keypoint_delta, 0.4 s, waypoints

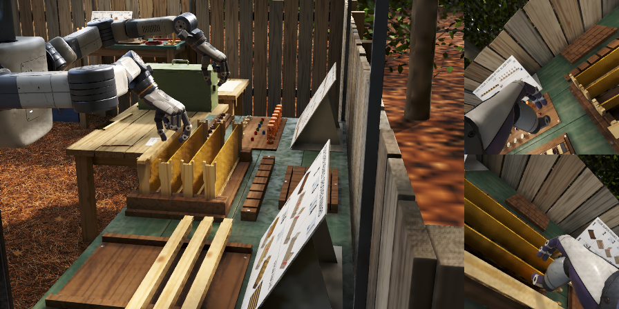R -166 432 1517, 2 100 2, 99 -2 -16, 35, tips 15 22 124, 24 72 126, 6 72 125, -10 40 65, -21 39 59. L -62 359 1956, 0 100 0, -98 0 18, 21, tips 15 -29 125, 24 -65 125, 7 -65 125, -10 -40 65, -21 -39 60. Base. Camera 603, 0 30 95, 100 0 0

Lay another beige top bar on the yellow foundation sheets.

R537499353495500499504500497t500500500i500501500m500500500l500499499 L500500500504500500495500501t500500500i500500500r500500499l501500499 B500500500
